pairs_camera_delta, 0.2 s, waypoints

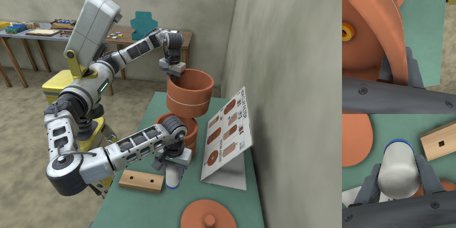R 6 210 707, -2 80 60, -94 -22 27, 47. L -1 -132 942, -6 78 62, -84 -38 39, 9. Base. Camera 1585, 1 -80 -60

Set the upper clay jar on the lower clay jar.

R: position x=-1 y=-1 z=+0 rotation rx=+0.0 ry=+0.1 rz=-0.1 grip=-5 | L: position x=-16 y=+12 z=-26 rotation rx=-2.0 ry=+8.5 rz=+3.1 grip=-9 | base forward=+0 left=+0 turn_left=+0.0
